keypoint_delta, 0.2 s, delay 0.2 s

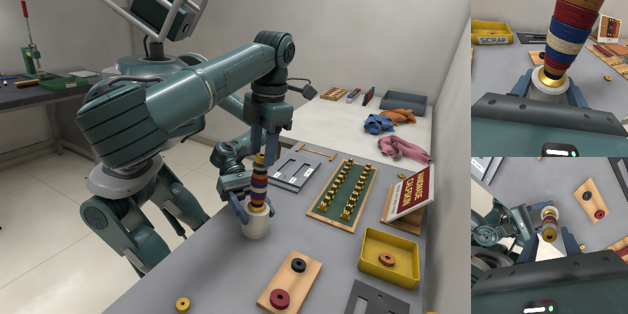R 69 267 539, 0 100 0, 44 1 -90, 45. L 72 422 532, 43 30 -85, -89 -1 -46, 61. Base. Camera 478, 2 46 89, 100 -5 0

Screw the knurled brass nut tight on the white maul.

R500500500520500459480500541 L500500500509500505491500496
